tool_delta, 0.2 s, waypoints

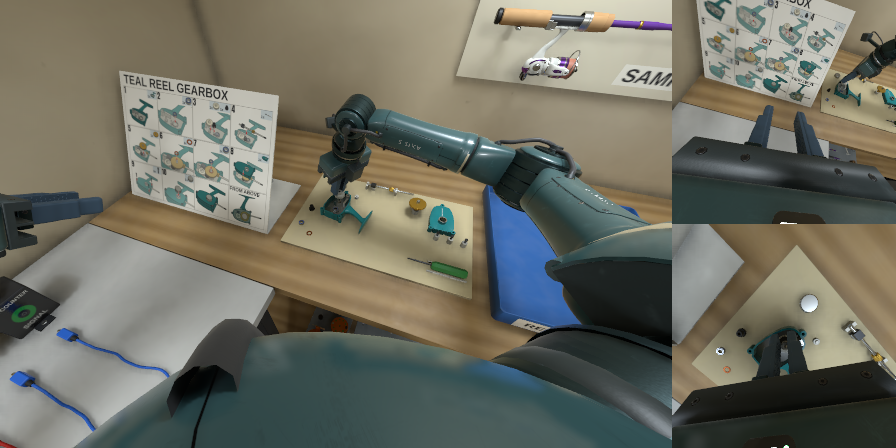R 5 419 490, -14 97 20, 78 -1 62, 11. L -340 233 242, 22 57 79, 96 0 -27, 30. Base. Head -20 49. Camera 475, 0 75 66, 100 0 0

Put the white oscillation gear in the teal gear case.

R499500505500500500497 B500500500
